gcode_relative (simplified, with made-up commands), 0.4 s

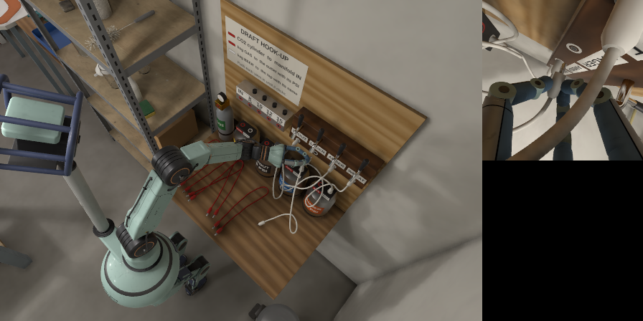R 616 -292 390, 54 -84 -3, 0 -3 100, 6, tips 0 -22 145, 7 2 146, -3 3 147. Base. Camera 4 -505 1444, 36 33 -87, 68 -74 0

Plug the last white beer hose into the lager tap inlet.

G91 G1 X4.2 Y-0.2 Z0.0 A0.3 B-1.1 C0.0 S21.2
